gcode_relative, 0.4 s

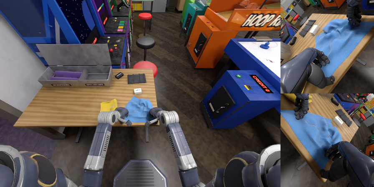R 422 -91 16, -4 -2 -100, 94 35 -4, 41, tips 15 19 124, 21 74 125, 4 75 125, -12 75 122, -28 76 109. L 423 110 16, -4 1 -100, -94 34 5, 40, tips 15 -19 124, 21 -74 125, 4 -74 125, -13 -75 121, -27 -77 109. Base. Head 0 52. Camera 106 0 710, 61 0 -79, 0 -100 0

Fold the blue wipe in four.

T1 G91 G1 X-7.3 Y0.1 Z-0.1 A0.0 B0.0 C0.0 S41.0
T2 G91 G1 X-7.6 Y-0.1 Z0.1 A0.0 B0.0 C0.0 S40.8
